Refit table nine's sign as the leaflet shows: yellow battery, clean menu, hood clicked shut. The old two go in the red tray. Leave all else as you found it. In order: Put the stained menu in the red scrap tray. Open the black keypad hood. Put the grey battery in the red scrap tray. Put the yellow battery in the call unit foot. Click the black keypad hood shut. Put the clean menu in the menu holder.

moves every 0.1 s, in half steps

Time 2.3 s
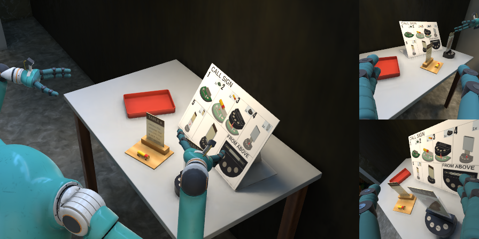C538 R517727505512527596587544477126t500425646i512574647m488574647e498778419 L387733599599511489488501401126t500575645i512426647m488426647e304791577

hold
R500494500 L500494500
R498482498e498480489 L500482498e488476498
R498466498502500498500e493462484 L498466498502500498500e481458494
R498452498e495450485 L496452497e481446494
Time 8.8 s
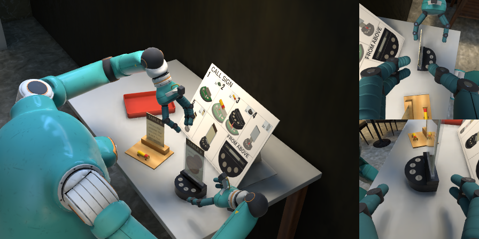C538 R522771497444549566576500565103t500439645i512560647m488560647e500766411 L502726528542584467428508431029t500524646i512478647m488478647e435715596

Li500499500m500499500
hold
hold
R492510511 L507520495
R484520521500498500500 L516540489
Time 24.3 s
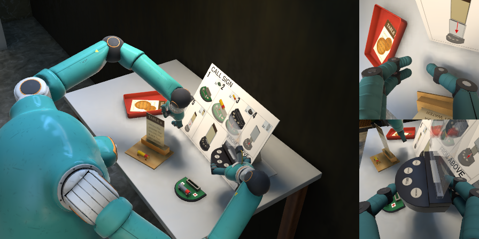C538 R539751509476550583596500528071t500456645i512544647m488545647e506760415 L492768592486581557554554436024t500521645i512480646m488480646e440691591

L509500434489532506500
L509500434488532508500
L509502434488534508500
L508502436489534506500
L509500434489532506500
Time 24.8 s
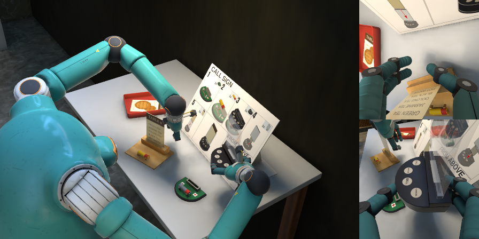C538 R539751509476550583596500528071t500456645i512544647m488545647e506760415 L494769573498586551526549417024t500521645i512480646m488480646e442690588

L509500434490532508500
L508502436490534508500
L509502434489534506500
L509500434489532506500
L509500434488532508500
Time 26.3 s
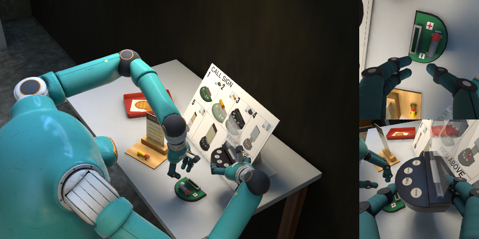C538 R539751509476550583596500528071t500456645i512544647m488545647e507760415 L502770520512598517437520425024t500521645i512480646m488480646e455693570

L508500447491528506500
L506502460493520505500
L505500476496512501500
L502500490498506500500
hold
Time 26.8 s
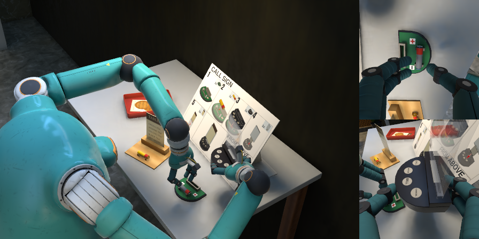C538 R539751509476550583596500528071t500456645i512544647m488545647e507760415 L504770510511599509425514436024t500521645i512480646m488480646e457695566

hold
hold
L500516502
L501532504
L503542505
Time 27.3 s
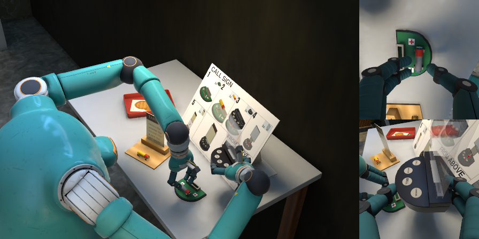C538 R539751509476550583596500528071t500456645i512544647m488545647e507760415 L504774511511599509425514436024t500521645i512480646m488480646e458697566

L504542503498502500500
L504536503
L502528502500500500500
L502516502
hold
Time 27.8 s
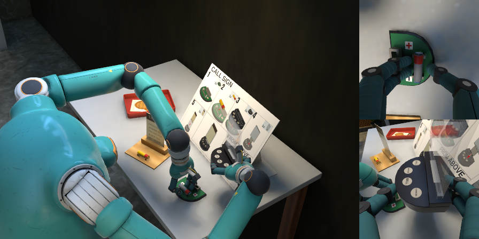C538 R539751509476550583596500528071t500456645i512544647m488545647e507760415 L504782512511599509424514436023t500521645i512480646m488480646e458703566

hold
Lt500497501i500504500m500504500
Lm500505500
Lt500496500i500504500
L500502500t500495500i500505500m500505500
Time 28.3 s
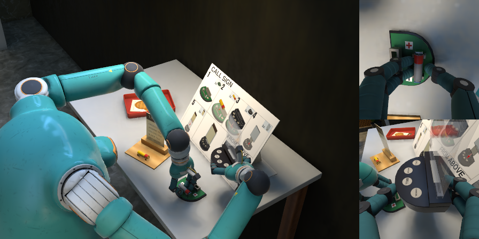C538 R539751509476550583596500528071t500456645i512544647m488545647e507760415 L504782512511599509424514436017t500518646i512483647m488484647e458703566

Lt500495500i500499500m500505500
Lt500496500i500499500m500499500
Lt500499500i500501500m500501500
Lt500490496i500511497m500509497
Lt500481490i500519493m500519492
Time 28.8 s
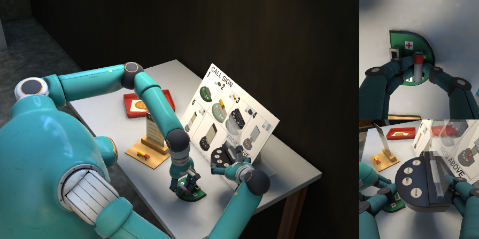C538 R539751509476550583596500528071t500456645i512544647m488545647e507760415 L504782512511599509424514436011t500513645i512485646m488486647e458703566

Lt500473484i500524489m500524488
Li500521490m500523489
L498504500i500521490
L498506500503500496500
L498504498508500491500m500523489
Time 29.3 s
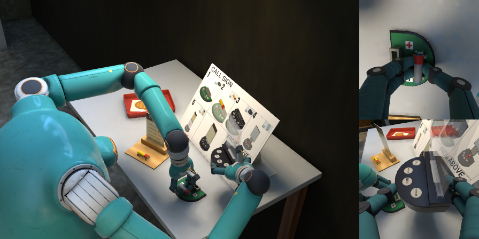C538 R539750509476550583596500528071t500456645i512544647m488545647e507760415 L504783512513599510425517436008t500511644i512486646m488487646e458703566

L498504498510500488500t500475486i500522490
L498502498510500488500
L498502498508500491500
L498504500505500495500
L500502500
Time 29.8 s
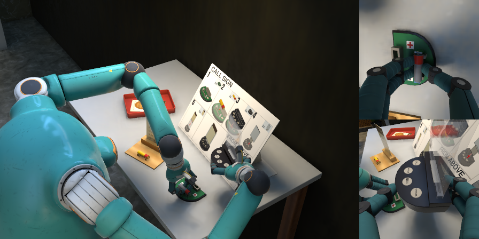C538 R539751509476550583596500528071t500456645i512544647m488545647e507760415 L504783511521596517426527438008t500511644i512486646m488487646e459700563

L500494500
L500486500
L502482500495500505500
L504484503490500512500
L503490505487500514500
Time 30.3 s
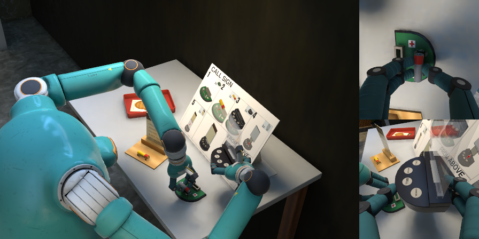C538 R539750509476550583596500528071t500456645i512544647m488545647e507760415 L504779512515598512425519437008t500512644i512487646m488487646e458700565

L504492503490500512500
L502496500495500507500
L500498500
hold
hold
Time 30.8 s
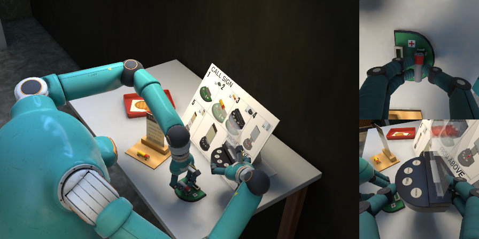C538 R539751509476550583596500528071t500456645i512544647m488545647e507760415 L504778512511599509424514436008t500512644i512487646m488487646e458700566

L497478506
L495460515500498500500
L495462548500496500500
L497474581500496500500
L498480597500494500500
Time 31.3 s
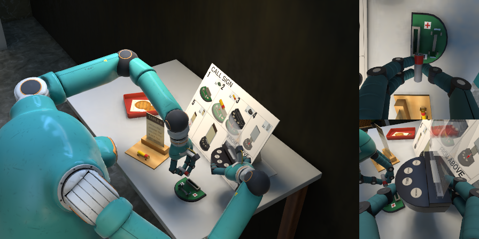C538 R539751509476550583596500528071t500456645i512544647m488545647e507760415 L504771522511599509426514435008t500512644i512487646m488487646e453696575

L497484601500494500500
L497484601500494500500
L497484601502492502500
L497486601502492502500
L495488601500494500500e453488544
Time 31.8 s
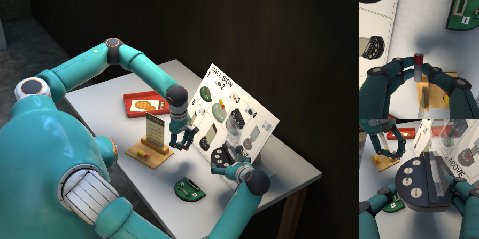C538 R539751509476550583596500528071t500456645i512544647m488545647e507760415 L503766553510599509431513429008t500512644i512487646m488487646e440693591

L493488600500494500500
L489488602502494500500
L483494601502494500500
L479496600500492500500
L473498599500492500500
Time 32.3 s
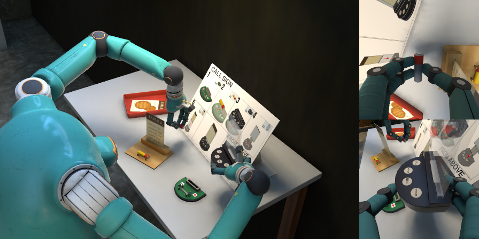C538 R539751509476550583596500528071t500456645i512544647m488545647e506760415 L498764581509599510435514425008t500512644i512487646m488487646e426692602

L467502596502494500500
L463504595502494500500
L460508594500494500500
L454510591500494500500e443500524
L450512588500492500500e445498520
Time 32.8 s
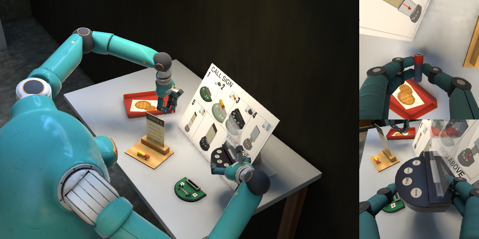C538 R539751509476550583596500528071t500456645i512544647m488545647e507760415 L488766605508599511439514422008t500512644i512487646m488487646e411693610

L451514586500492500500e448502516
L449514588502494500500
L449514588502494500500
L449516586500494500500
L449516586500494500500
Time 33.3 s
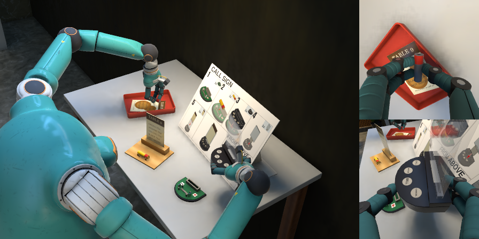C538 R539751509476550583596500528071t500456645i512544647m488545647e506760415 L474770629508599511444514418008t500512644i512487646m488487646e397695614

L452520580500494500500
L467540555500496500500
L483558527
L494556509
L499544504
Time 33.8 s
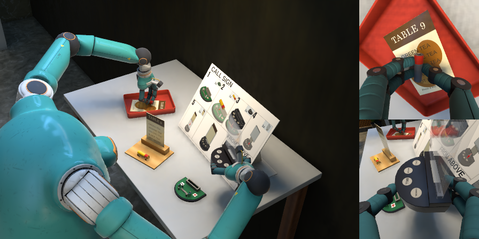C538 R539751509476550583596500528071t500456645i512544647m488545647e506760415 L466782642507599511447513416008t500512644i512487646m488487646e394700615

L500524500
hold
Lt500476487m500524489
L500502500
Lt500482491i500517493m500518492
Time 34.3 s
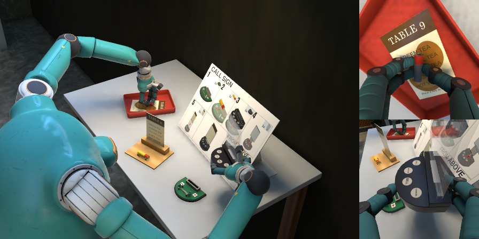C538 R539751509476550583596500528071t500456645i512544647m488545647e507760415 L466784642507599512447514416008t500512644i512487646m488487646e394702615

Lt500493498i500506498m500506498
Lt500501500i500499500m500499500
Lt500502500i500498500m500498500
Lt500503500i500497500m500497500
Lt500505500i500497499m500497499
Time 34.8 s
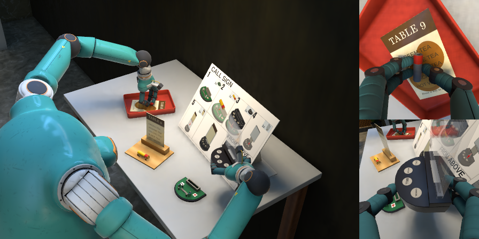C538 R539751509476550583596500528071t500456645i512544647m488545647e506760415 L466784642507599512447514416013t500513644i512483647m488483647e394702615

hold
Lt500505501
L500498498t500505501m500499500
L500480500t500505501e498482500
L496458497
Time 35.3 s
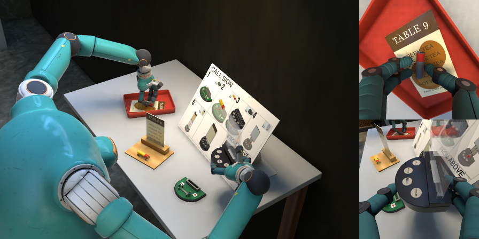C538 R539751509476550583596500528071t500456645i512544647m488545647e507760415 L466781642507599512447514416020t500519644i512481646m488481646e394700615

L483442482t500502501i500500501
L464442465
L447464449500502500500t500501501i500499501
L437488435502504500500
L443498424500504500500m500499501
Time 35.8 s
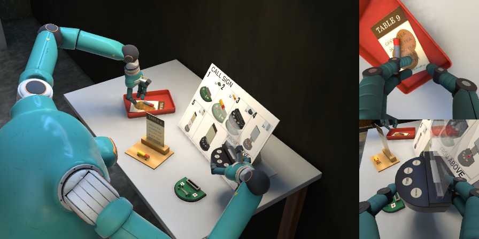C538 R539751509476550583596500528071t500456645i512544647m488545647e507760415 L453771628508599513446515417023t500520645i512480647m488481646e380692614

L455498414500504500500
L471498407
L484498403500502500500
L494498403
L498498402498502500500e522492500
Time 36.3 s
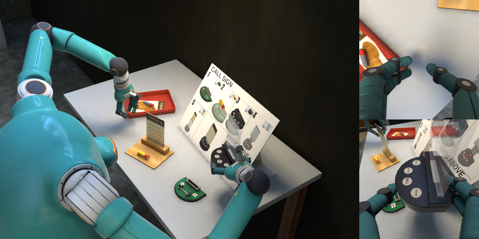C538 R539751509476550583596500528071t500456645i512544647m488545647e507760415 L448771602509599513444516419023t500521645i512480647m488480647e374690613

L501500400498502500500
L503500401500502500500
L511502402500502500500
L520498404500504500500
L530498408
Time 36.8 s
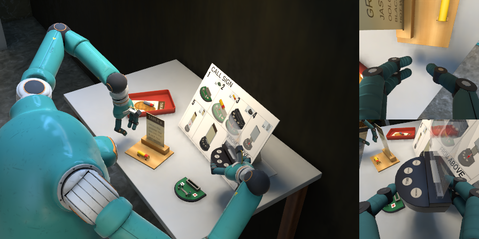C538 R539751509476550583596500528071t500456645i512544647m488545647e506760415 L451771575510599514442517421023t500521645i512480647m488480647e388691614

L539498412500502500500e602506487
L546498417500504500500e606504478
L549500426e597508474
L543500445500502500500e574508476
L531498463e548504481
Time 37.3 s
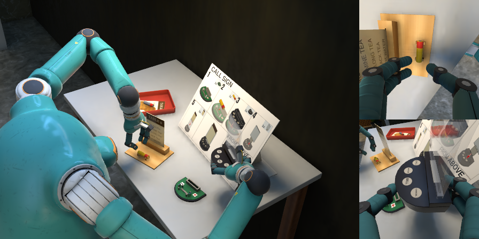C538 R539751509476550583596500528071t500456645i512544647m488545647e507760415 L463770556510599514440517422023t500521645i512480647m488480647e415693608

L516500483e524502490
L505500495
hold
hold
L501518504
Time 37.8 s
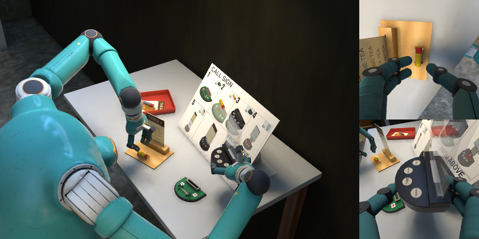C538 R539750509476550583596500528071t500456645i512544647m488545647e507760415 L464770555510599514440517422023t500521645i512480647m488480647e418693607

L502536509500502498500
L502544509
L503544507
L503540505
L503530505
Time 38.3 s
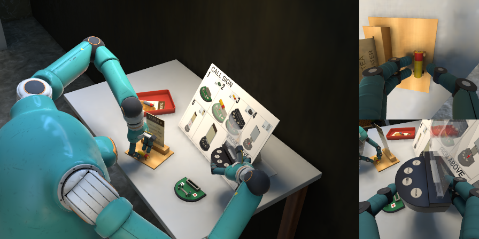C538 R539751509476550583596500528071t500456645i512544647m488545647e507760415 L465781556511598514439518423023t500521645i512480647m488480647e419700607

L502516502
hold
hold
hold
Lt500496500i500505500m500506500
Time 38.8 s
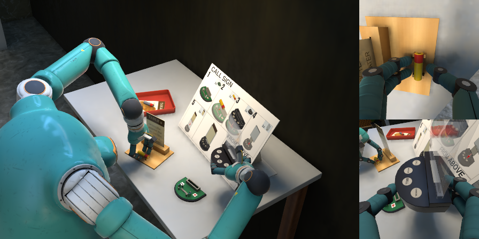C538 R539751509476550583596500528071t500456645i512544647m488545647e507760415 L465783557511598514439518423023t500520645i512480647m488480647e419702607

hold
Lt500496501i500505500m500506500
Lt500496501i500506500m500506500
Lt500495500i500506500m500501499
Lt500494499i500501499
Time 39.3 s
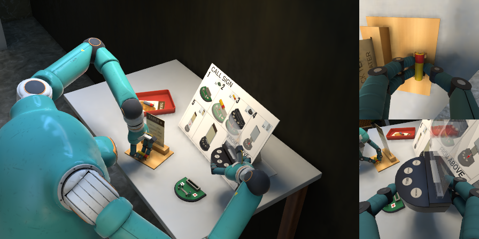C538 R539751509476550583596500528071t500456645i512544647m488545647e507760415 L465783557511598514439518423012t500515646i512486647m488486647e419702607

Lt500493497i500505497m500507497
Lt500484492i500514494m500516494
Lt500475486i500522490m500524490
Lt500473484i500524489m500524489
L500490500
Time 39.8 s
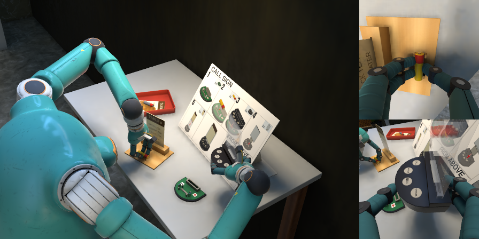C538 R539751509476550583596500528071t500456645i512544647m488545647e507760415 L465783557511598514439518423008t500512645i512487646m488488646e419702607

L498474498
L498462498
L496460497
L496472497
L498488498
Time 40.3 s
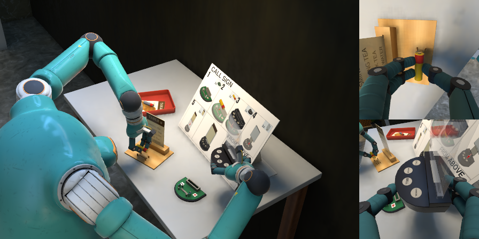C538 R539751509476550583596500528071t500456645i512544647m488545647e507760415 L465775556511598514439518423008t500512645i512487646m488488646e418697607

hold
hold
L515498485500502500500
L531496465500504500500e545498476
L547496446500506502500e564498463
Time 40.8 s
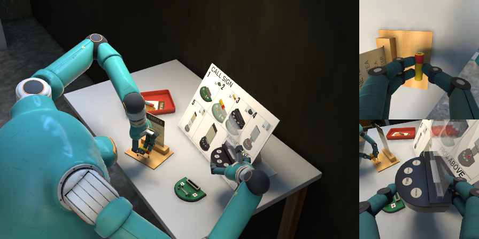C538 R539751509476550583596500528071t500456645i512544647m488545647e507760415 L469774551511598514438518424008t500512645i512487646m488488646e423696605

L558494434500508500500e575502451
L565492429500510500500e576504445
L565494427498510500500e573506441
L565494425498510500500e567504438
L565492425500510500500
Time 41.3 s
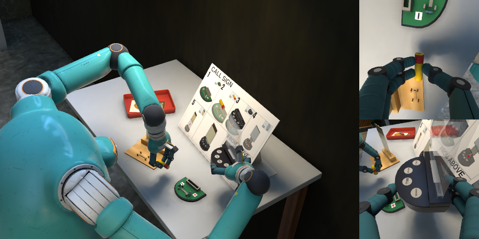C538 R539751509476550583596500528071t500456645i512544647m488545647e507760415 L487772531511599512431517430008t500512645i512487646m488488646e443698589

L565492427500510498500
L563494427498510498500
L560500430498510498500
L554510439500508498500
L534524462
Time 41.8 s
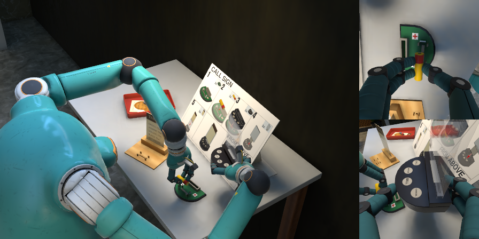C538 R539751509476550583596500528071t500456645i512544647m488545647e507760415 L503773512513598511425517436008t500512645i512487646m488488646e457700569

L513532484500502500500
L502522498
L500508502
hold
hold
